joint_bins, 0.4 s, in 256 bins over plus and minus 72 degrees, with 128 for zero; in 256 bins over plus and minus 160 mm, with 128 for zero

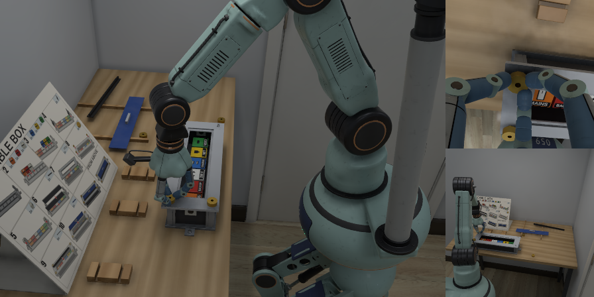R joints -16 15 115 -5 41 132, 388 116 892, -1 -1 -100, -38 -92 1, 15, tips 0 -19 144, 14 7 145, -5 10 143. Torso joints 215. Base. Camera 281 896 1620, -1 -80 -59, -100 -3 6

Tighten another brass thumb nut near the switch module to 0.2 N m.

128 128 128 129 128 139 73 128 128 128 128 128 128 127 127 130 128 128 128 128
